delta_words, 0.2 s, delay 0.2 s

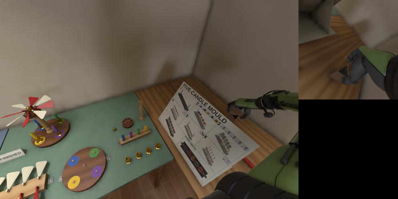R 514 559 463, 9 99 7, -62 0 79, 54, tips 15 12 124, 24 81 125, 6 82 125, -10 40 66. Base. Camera 1444, 0 69 72, 100 0 0

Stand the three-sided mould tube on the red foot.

R right 1 down 27 away 1 tipaway 0t500500500i500500500m500500499r500500499 B500500500
